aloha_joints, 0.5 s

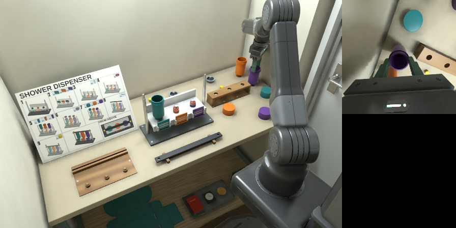R joints 32 57 56 0 67 -55, 575 -398 110, 0 0 -100, -39 92 0, 50. Torso joints 511. Base. Camera -230 614 907, 63 -39 -67, -54 -84 -3
[0.558, 0.990, 0.975, 0.001, 1.176, -0.955, 0.46, 0.511, 0.000, 0.000, 0.000]

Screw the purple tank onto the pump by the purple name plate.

[0.547, 0.934, 0.969, 0.002, 1.239, -0.996, 0.37, 0.511, 0.000, 0.000, 0.000]
